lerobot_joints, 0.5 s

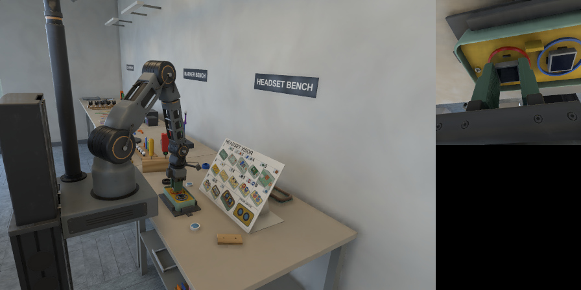R joints -26 37 130 12 14 14, 348 151 68, -3 4 -100, -1 -100 -4, 27. Torso joints 585. Base. Camera -65 -870 610, 50 81 -29, 86 -51 5
{"j1.pos": -26.0, "j2.pos": 37.3, "j3.pos": 130.1, "j4.pos": 12.4, "j5.pos": 13.6, "j6.pos": 14.5, "grip.pos": 29, "t1.pos": 585.4, "forward.pos": 0.0, "left.pos": 0.0, "turn_left.pos": 0.0}

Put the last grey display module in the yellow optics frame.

{"j1.pos": -25.8, "j2.pos": 38.9, "j3.pos": 129.5, "j4.pos": 15.3, "j5.pos": 12.9, "j6.pos": 10.4, "grip.pos": 26, "t1.pos": 585.4, "forward.pos": -0.2, "left.pos": 0.0, "turn_left.pos": 0.0}
